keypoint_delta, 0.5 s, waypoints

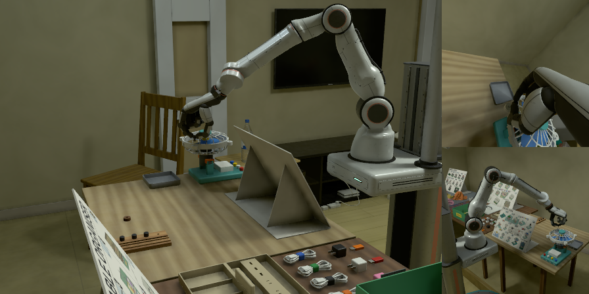R -109 433 1761, -8 100 2, -92 -8 38, 1, tips 25 49 155, 26 80 157, 9 63 91, -14 60 82, -31 58 74. Base. Camera 631, 0 26 97, 100 1 0

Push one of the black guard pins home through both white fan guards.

R500502499495500503504500499t500503499i501496498m500500500r500500500l501500500 B500500500
